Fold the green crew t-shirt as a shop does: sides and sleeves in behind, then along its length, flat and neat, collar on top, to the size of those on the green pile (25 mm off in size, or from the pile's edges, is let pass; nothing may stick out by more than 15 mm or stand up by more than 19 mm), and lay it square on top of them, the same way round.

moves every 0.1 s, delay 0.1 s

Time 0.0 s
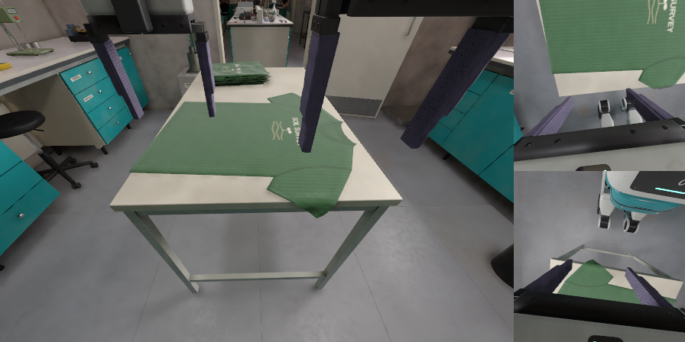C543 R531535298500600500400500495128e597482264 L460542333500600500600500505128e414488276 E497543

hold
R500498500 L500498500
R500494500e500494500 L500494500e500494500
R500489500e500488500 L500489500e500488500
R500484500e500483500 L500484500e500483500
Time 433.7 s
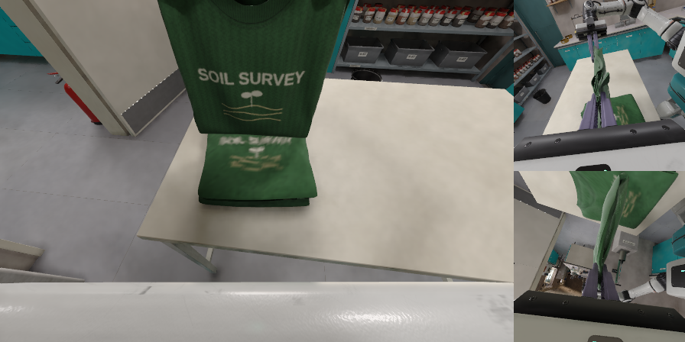C555 R521514336414551506499510401008e611493265 L476515337587548505499511401008e384494267 E500555

R500500473498500499500 L500501473498501500500
R500500473498500499500e513506486 L500502473497501500500
R500500474497500500500 L500502474
R500500475497500500500 L499502474498500499500
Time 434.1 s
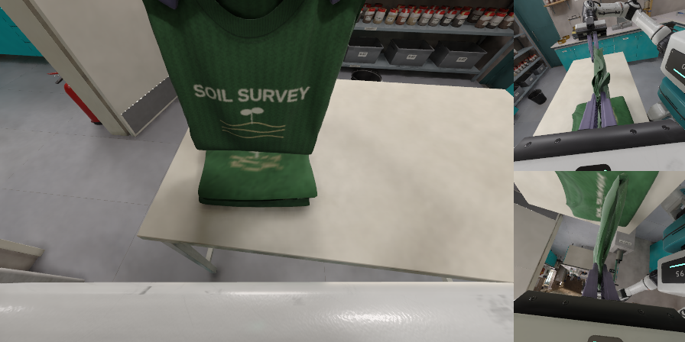C555 R520515324415552505499508400008e617494258 L476516325588548502499507400008e378497260 E500555

R500501474498500499500 L499502474498500499500e486515487
R500502474498500499500e511510490 L499502475498501499500
R500502475498500499500 L499503476497501500500
R500502477498499499500 L500503476
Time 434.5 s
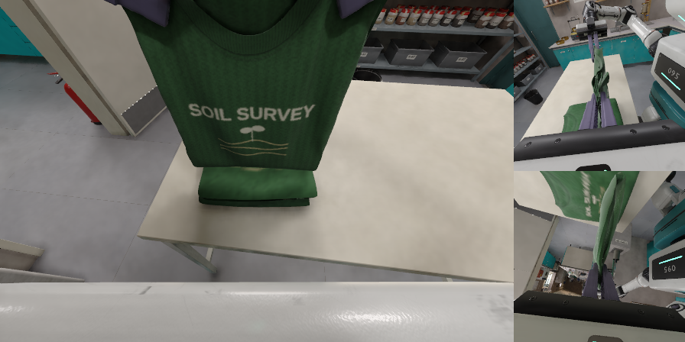C555 R520515311415553504498504400008e623498251 L475517312589546501499504400008e371503252 E500555

R500502478498499499500e507508492 L500503477498501499500e490516491
R500502480e507511494 L499503480
R500503484498500500500e506509495 L499503484498500500500
R500502486 L500502485
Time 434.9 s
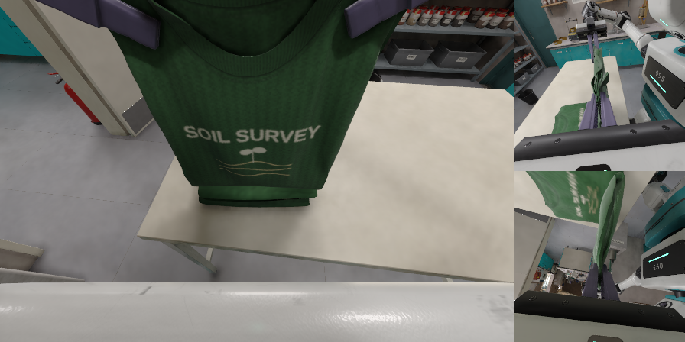C555 R520516303416554502499502400008e625501248 L475518303589546500499502400008e368508248 E500555

R500501488499500500500 L500502488499501500500
R500501491 L500502491499501499500
R500501493 L500501494
R500500496499500500500 L500500496
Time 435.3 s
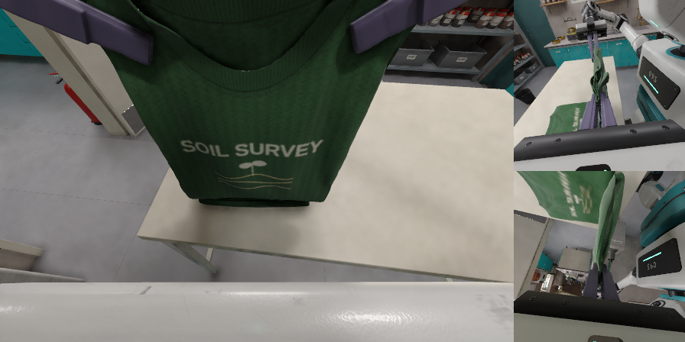C555 R520517297416554502499501400008e627504245 L475519298589545499499500400008e366511245 E500555

R500500498
L500500499
hold
hold
hold
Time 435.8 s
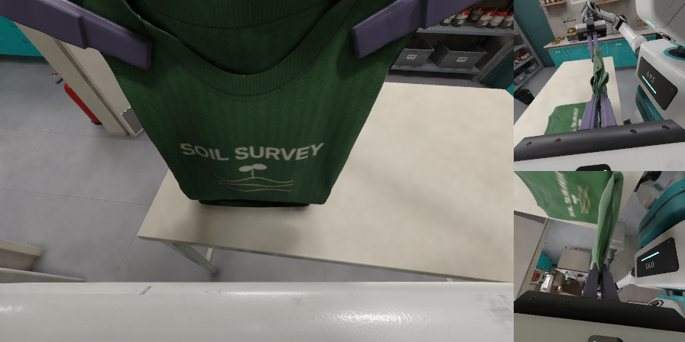C555 R520517296416554501499500400008e627504245 L475519297589545499499500400008e366511245 E500555

hold
hold
R500499499 L500500499
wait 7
R500502501 L499501500499500500500
R499505502500500499500 L499504501
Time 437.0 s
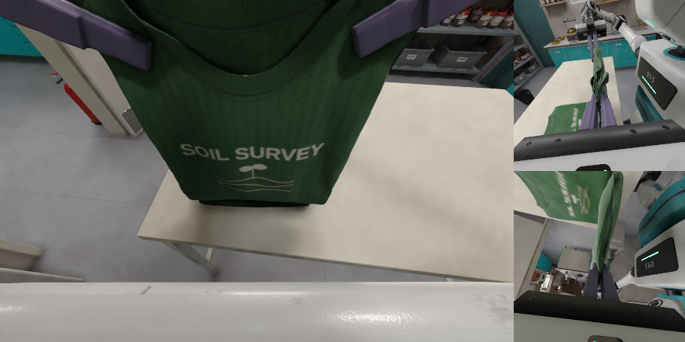C555 R520517296416554501499500400008e627504245 L475519297589545499499500400008e366511245 E500555

R499507503 L500507503
R500508505499500500500 L500508505499500500500
R501509508498500500500 L500508508498500500500
R500508512497500500500 L500508511497500500500
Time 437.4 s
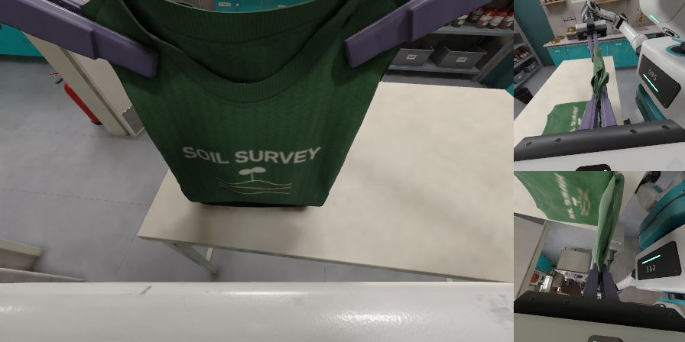C555 R520520298416555500499499400008e627504246 L475522298589545498499499400008e366511246 E500555

R500508516496500500500 L500508515496500500500
R500508519495500500500 L500508519495500500500
R500509521495501500500 L500509520495500500500
R500510521496501500500 L500510520496500500500
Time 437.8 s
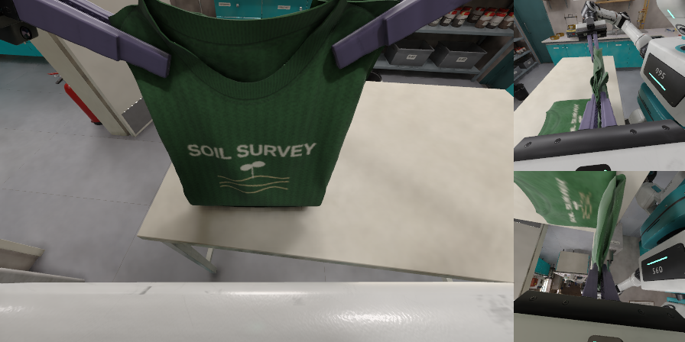C555 R520524305416555496499493400008e625503251 L475526306589545495499492400008e368510250 E500555

R500510520496500500500 L500510519496500500500
R500510520496500500500 L500510519496500500500
R500510520497501500500 L500510520497499500500
R500511519497501500500 L500511519497499500500
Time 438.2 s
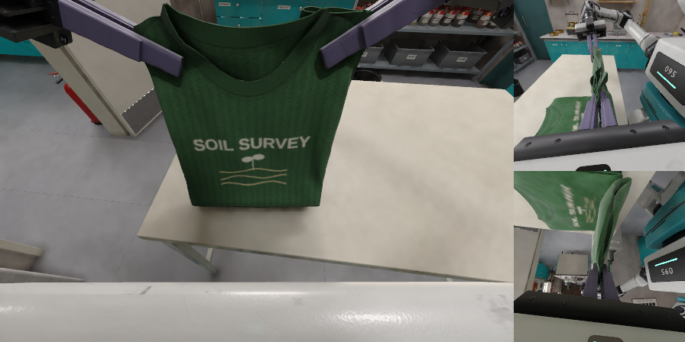C555 R520529316416554493499486401008e620502260 L475531316589545493499486401008e372508259 E500555

R500511519496501500500 L500511518497500500500
R500512519496500500500e489499515 L500512519496500500500e510497515
R500513518497500500500e489499514 L500512519496500500500
R500512518497501500500 L500512518497499500500
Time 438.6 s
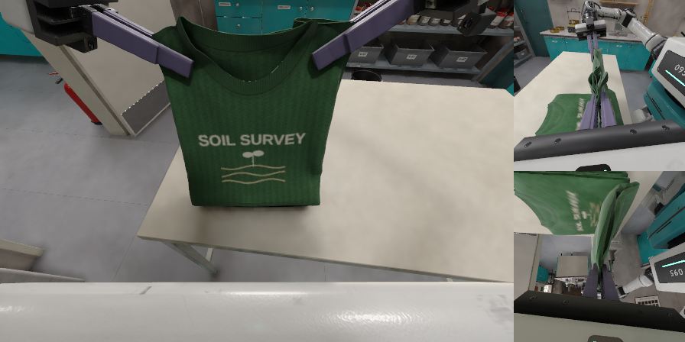C555 R520534324416554490499481402008e616502267 L475536324589545490499480402008e376507266 E500555

R500513518496501500500 L500513517497499500500
R500513518496500500500 L499514517496500500500
R500514518497500500500 L500514517496500500500
R500514517497501500500 L500514517496500500500
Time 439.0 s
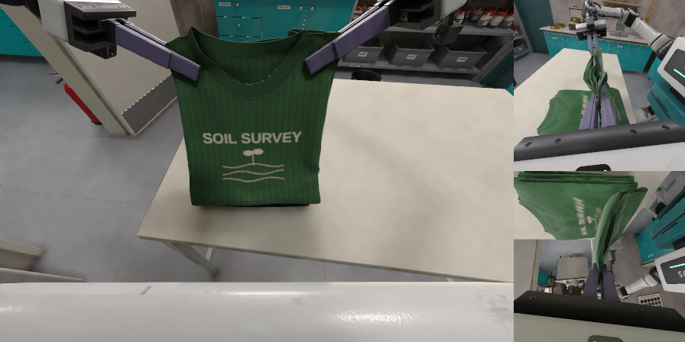C555 R520540332416553487499475403008e611504274 L475543332589544488499475403008e381509273 E500555

R500514517496501500500 L500514517496500500500
R500515517496500500500 L500514516497500500500
R500515516496500500500 L500515516497499500500
R500514515497501500500 L500514515496499500500
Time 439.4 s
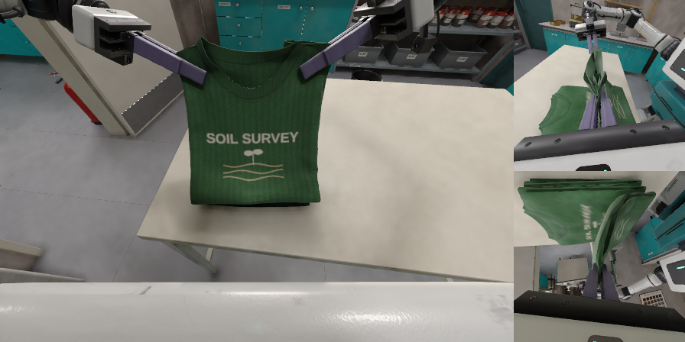C555 R520547339416552484499470405008e606508281 L475549339589543485499470405008e386512280 E500555

R499513513497501500500 L500513513496500500500
R500512511497500500500 L500512511497500500500
R500510510498500500500 L500510509
R500508507498500500500 L500507507498500500500
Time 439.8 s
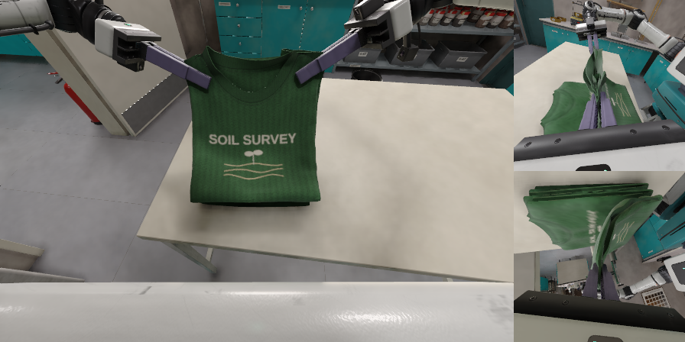C555 R520552344416551482499466406008e603511285 L475554344589543484499466406008e389514284 E500555

R500505505 L500505505
R500503504 L500504503
R500501502499500500500
L500500500
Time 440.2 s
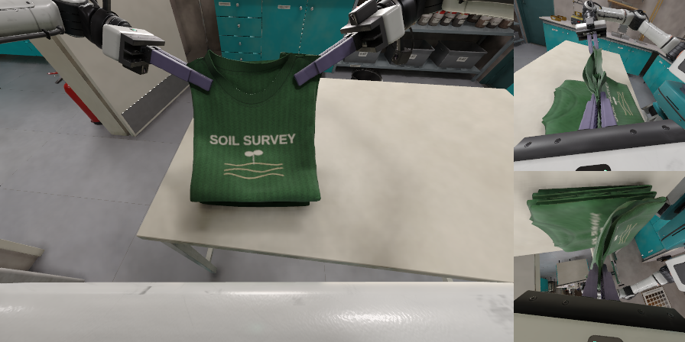C555 R520554346416551481499464407008e600513288 L475556346589542483499464407008e392516287 E500555

R500500500
L500500500499500500500
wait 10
R500501501499500500500 L500500502
R500502503498501500500 L500501504499500501500
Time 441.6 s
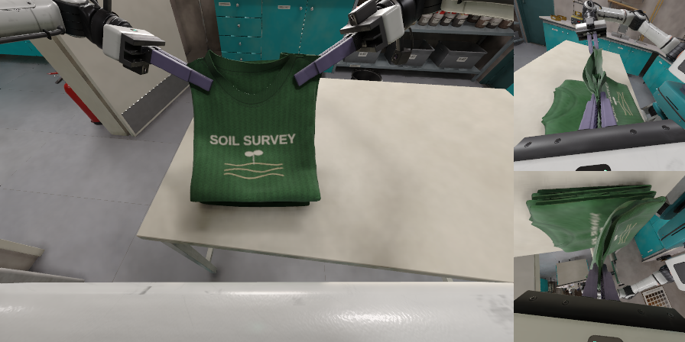C555 R520554346416551481499464407008e599513288 L475556346589542483499464407008e392516287 E500555

R500504504497501501500 L501502507497500501500
R500505505497500501500 L501503508496501501500
R500507508497500501500 L500504510496501501500
R500509509496501501500 L500506511497500501500
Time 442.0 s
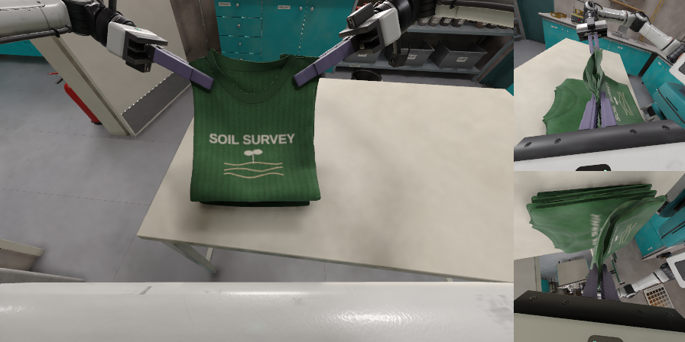C555 R520556349415549480499460408008e596516291 L475557349588543480499460408008e397518291 E500555

R500511509496501501500 L501509510497500501500
R500513510 L501511510497500500500
R500514510498500501500 L500513510498500500500
R500514510 L500514509498500500500
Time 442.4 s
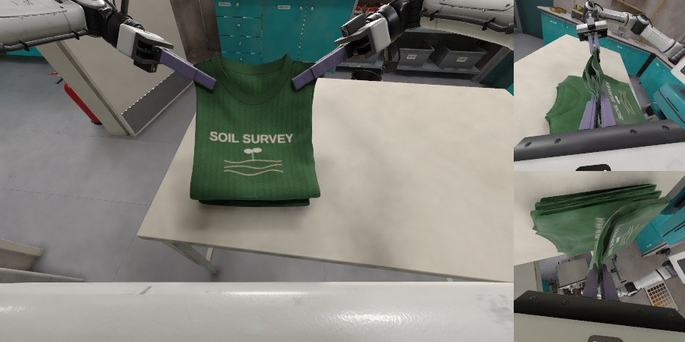C555 R520561353414547478499456410008e591522295 L475561354588543478499456410008e404522296 E500555

R500514509499501500500 L500514508
R500514507 L500514507500500501500
R500515507501500500500 L500514507501500501500
R500515507502500500500 L500514507503500501500
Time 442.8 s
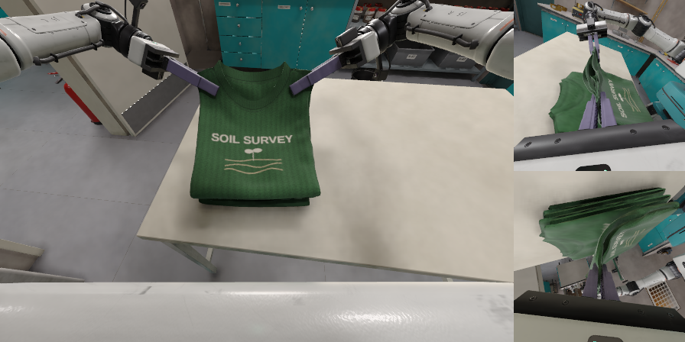C555 R521566356414546478499455411008e587526297 L475567357587543477499455411008e408526298 E500555

R500515507504501500500 L500515507504500501500
R500515506505501501500 L500515506505500500500
R501515505504500501500 L500516505505500500500
R500515505504500500500 L500515505504500500500
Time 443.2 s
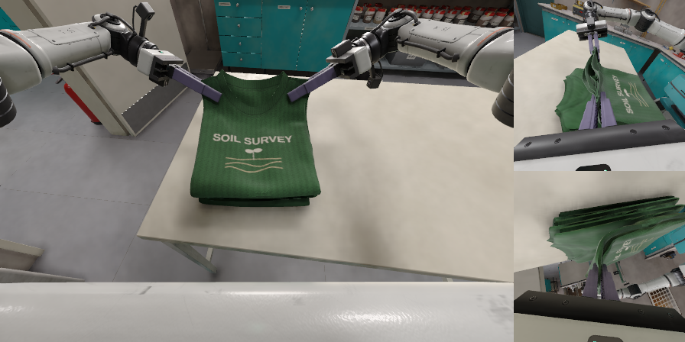C555 R521574359414547481499461408008e585531298 L476574360587545480499461408008e411531300 E500555

R499514503504500500500 L500514503503500500500
R501514503503500500500 L500513502503500500500
R501512503 L500511502
R500510502502500499500 L500510502502500500500
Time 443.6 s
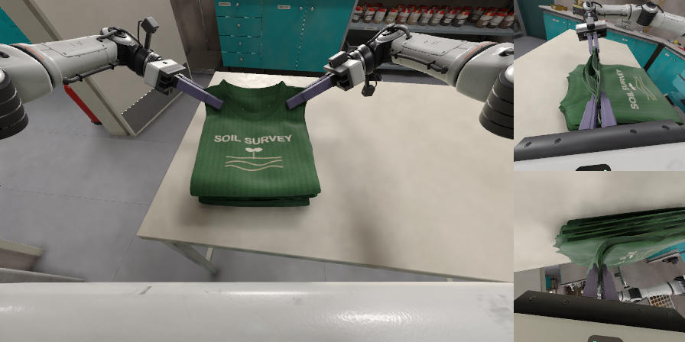C555 R521580361414548483499466406008e584535299 L475581361587546482499466406008e412534300 E500555

R500507501 L500507501
R500504500 L500504501
L500503500
R500501500
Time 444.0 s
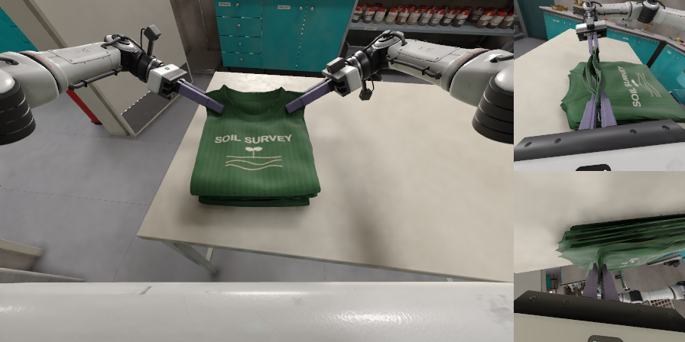C555 R521583361414549484499467406008e584535299 L476583362587546483499467406008e412535300 E500555

hold
hold
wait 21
R500501500500500501513 L500500501501500501512
R500501501501501502521 L501500502501500501520
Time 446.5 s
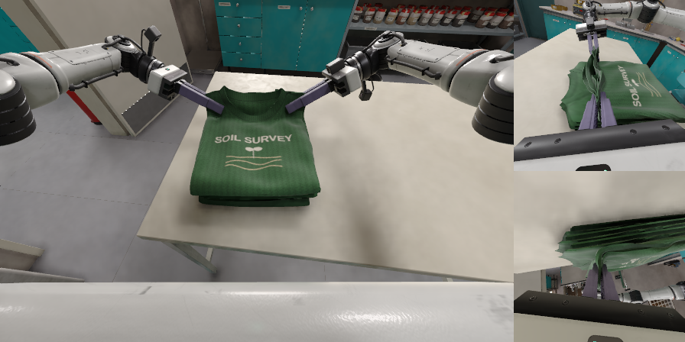C555 R521583361414548484499467405008e584535299 L476583362587546483499467406008e412535300 E500555

R500500502 L500500503501500501500
R500500503502500501531 L500500503502500501530
R499500505504500500500 L500500505505500500500
R500499507506500500512 L499499507507500500523
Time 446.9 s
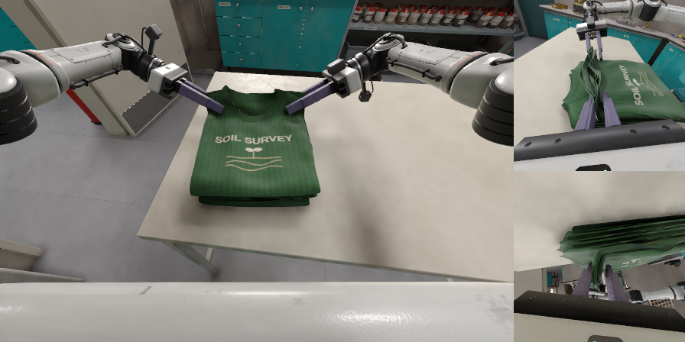C555 R521583362413547486499470405039e585536298 L476583363586548484499470405037e412535300 E500555

R501498508508500500500 L499498508508500500500
R501499509509500500512e503498500 L499498508508500500512e500495500
R502499509509500500500e503495499 L498500509509500500500
R503500509509500500510 L498500509509500500510
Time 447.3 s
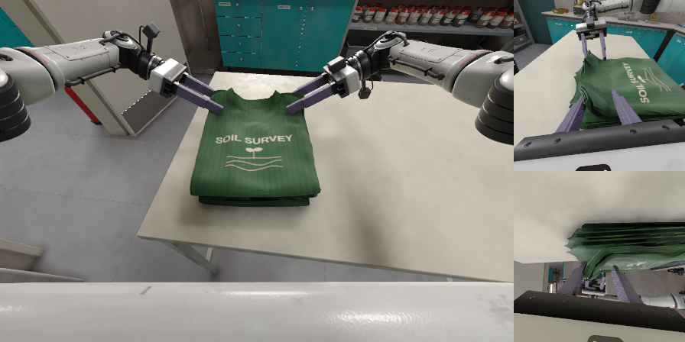C555 R521583366413549492499482402062e586535298 L475583366586550490499482402062e411533300 E500555

R504500508509500500500 L496500508509500500500
R506501508509500500506 L494500508509500500506
R508500508508501500500 L492500508508500500500
R509500507507501500500 L491500507507500500500
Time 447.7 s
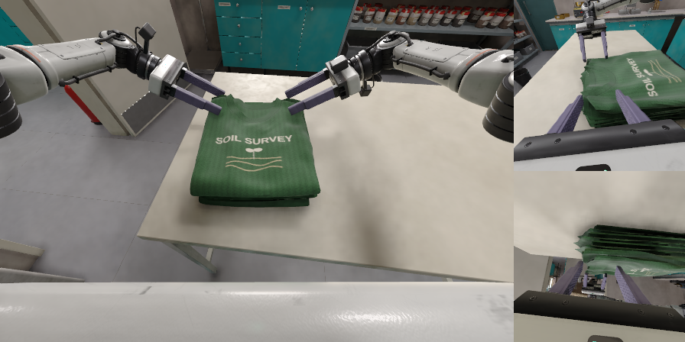C555 R523583370413550499499496400078e588534297 L473583370586550497499496400078e409533299 E500555

R511499506506500500500 L488500506506500500500
R514499505505500500500 L486499505505500500500
R517499503504500500500 L484499504504500500500
R518498502503500500503 L483498502503500500500
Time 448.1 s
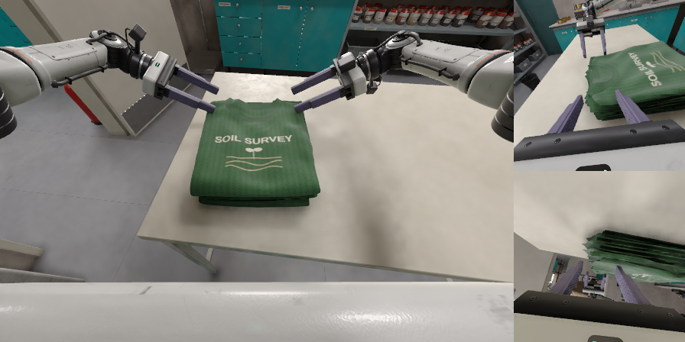C555 R529583372413550503499504400078e591535296 L468583373586550501499505400078e407534298 E500555

R517497501502500500500 L483497501502500500500
R516497500502500500500 L483496500502500500500
R515497499502500500500 L485497499502500500500
R512497499 L487497499
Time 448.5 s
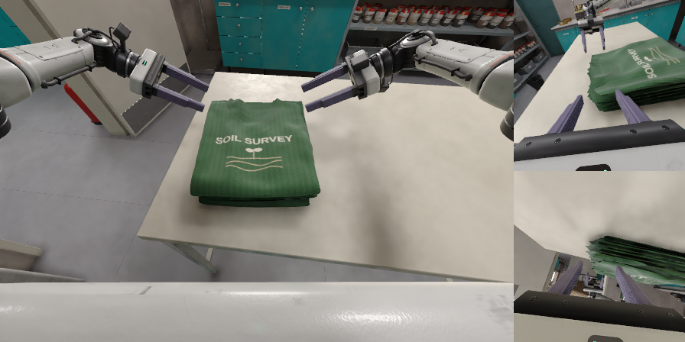C555 R537582372413549505499508400081e593535295 L460582373586550503499508400078e404534297 E500555

R509497499 L491497499
R506497500 L494498499
R503498500
hold
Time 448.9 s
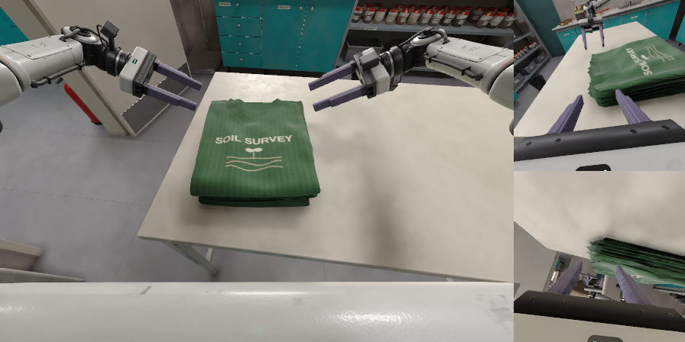C555 R540581372413549506499509400081e594534294 L456580373586550503499509400078e404533297 E500555

L500500500
hold
R500500500500500500494 L500500500500500500495
R499499499500500498500 L501499500500500501500
R497498499500500496483 L503498499500499503485
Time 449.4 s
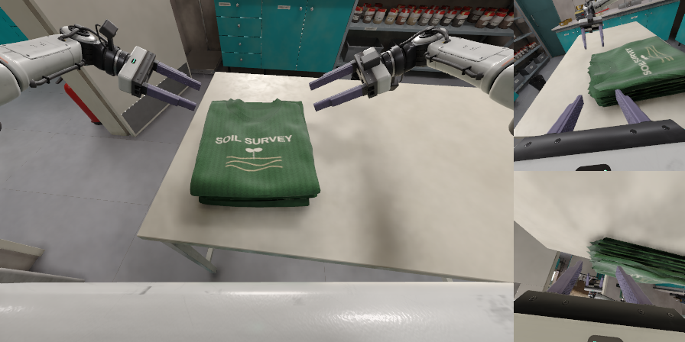C555 R540580372414550505499509400075e595534294 L457580373586551503499509400078e404533296 E500555

R495496498500500494500 L505497498499499505500
R493496497499500492487 L506495498499499508479
R492496497499501490500 L508495497499499510500
R490496497499501489487 L509495497499499511487
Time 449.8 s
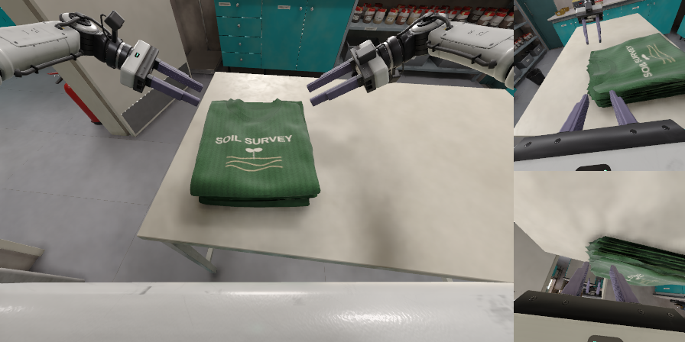C555 R537579371420560505499508400051e596527293 L459579372580560504499507400051e401525295 E500555

R489497496498501488500 L510497497499499512500
R489499496498501487487 L511499497499500513488
R489500496499501487500 L511500496498500513500
R488500496499500487490 L511500496498499514489e511485501
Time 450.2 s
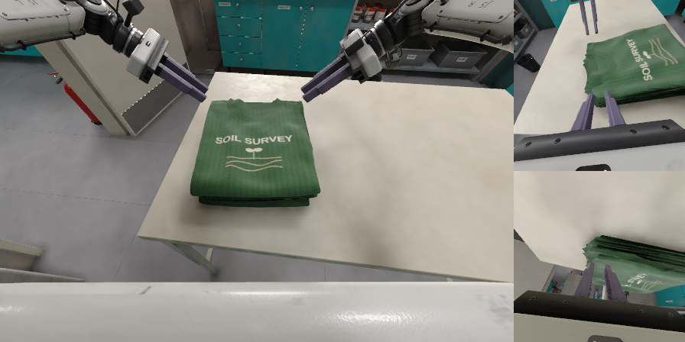C555 R532578369433574505499506400025e593517293 L464578370567574503499505400026e405516295 E500555

R488500496498500486500 L511500496499499514500e512486502
R488500497499501485494e481486504 L511500497499499514494e516486504
R490500497499501486500 L510500497499500514500e518489504
R491501497499500487492 L509500497498500513492e518494504
